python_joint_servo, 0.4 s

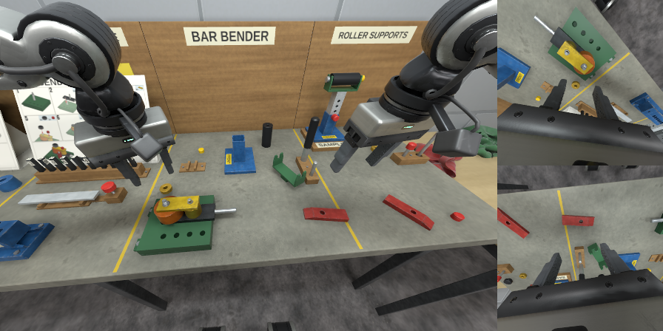R joints 112 64 -89 127 -78 95 -127, 361 -230 197, 17 3 -98, -17 99 0, 74. L joints 120 47 -102 124 -77 90 -75, 366 172 183, 16 9 -98, -50 87 0, 50. Torso joints 392. Base. Head -3 42. Camera 124 -4 412, 74 -4 -67, -5 -100 0
right.servo_j([1.957, 1.124, -1.554, 2.211, -1.357, 1.653, -2.211])
right.gripper.move(0.074)
left.servo_j([2.102, 0.820, -1.777, 2.168, -1.343, 1.573, -1.315])
left.gripper.move(0.050)
torso.move(0.392)
base.move(0.000, 0.000, 0.000)
head.move(-0.053, 0.733)

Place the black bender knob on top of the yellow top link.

right.servo_j([1.958, 1.127, -1.554, 2.214, -1.357, 1.653, -2.211])
left.servo_j([2.102, 0.818, -1.777, 2.168, -1.343, 1.573, -1.312])
base.move(-0.016, 0.000, -0.061)
